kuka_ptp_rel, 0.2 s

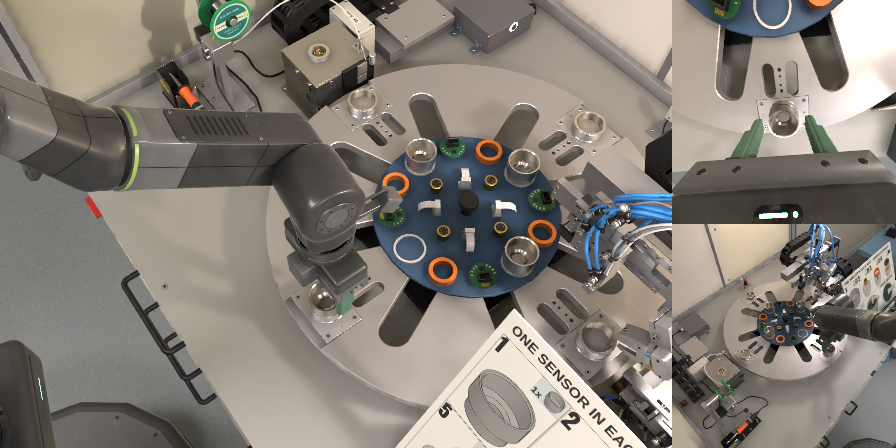R joints -8 42 82 0 56 -7, 588 3 59, 0 0 -100, 25 -97 0, 57. Torso joints 493. Base. Camera 479 -371 877, 16 48 -86, 93 -36 -3

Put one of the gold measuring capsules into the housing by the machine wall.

PTP_REL {A1 -0.25, A2 2.91, A3 -8.06, A4 0.01, A5 5.19, A6 0.23}
GRIP(32.7)
